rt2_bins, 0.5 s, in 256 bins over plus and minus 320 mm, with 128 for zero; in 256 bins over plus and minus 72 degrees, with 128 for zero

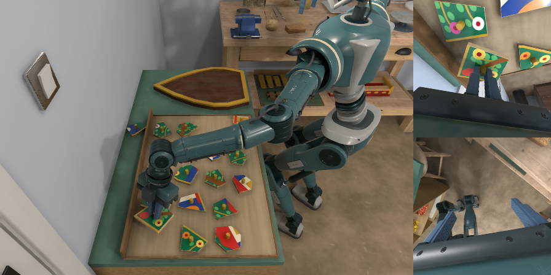R 356 -323 290, 0 0 -100, 0 -100 0, 110. L 134 843 84, -3 28 -96, -99 -12 0, 11. Base. Camera -256 1040 801, 49 -51 -71, -73 -69 0

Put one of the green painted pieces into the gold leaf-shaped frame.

0 128 128 128 128 128 128 0 167 89 131 128 127 127 255 128 128 128
